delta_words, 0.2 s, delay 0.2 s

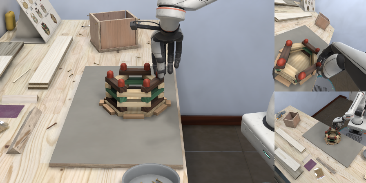R 71 596 1465, 0 100 0, -4 0 100, 18, tips 19 48 175, 30 88 178, 6 87 177, -18 86 173, -39 89 155. Base. Camera 736, 0 42 91, 100 1 0

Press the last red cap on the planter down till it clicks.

R left 1 up 7 away 1 tipaway 0 close 17t504515496i499491497m500497499r500501500l500499500 B500500500
